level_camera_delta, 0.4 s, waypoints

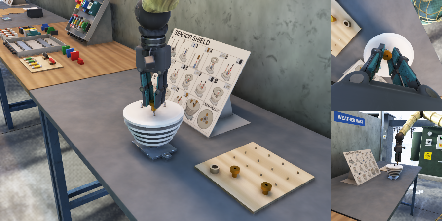R -32 372 854, 0 100 0, -93 -1 38, 21. Camera 555, 0 43 90, 100 0 0

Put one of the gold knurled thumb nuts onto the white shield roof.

R499502500500500500491
